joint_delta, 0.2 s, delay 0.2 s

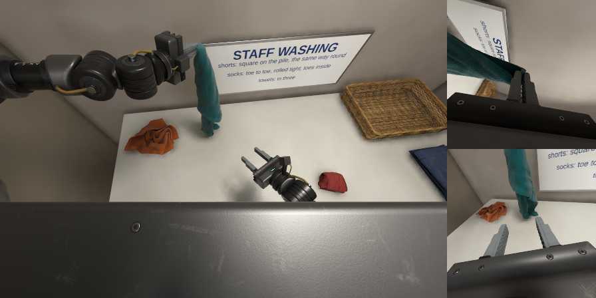R joints -8 38 -53 129 20 -25 13, 379 -101 246, 77 57 -29, 60 -80 0, 52. L joints 85 42 -99 126 1 -54 1, 604 87 506, 85 -49 -22, 19 -10 98, 4. Torso joints 942. Base. Head 0 63. Camera 114 -1 818, 45 0 -89, 0 -100 0

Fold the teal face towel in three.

R513525503510482512530503 L531538511481455685507496 B500500500 E499500
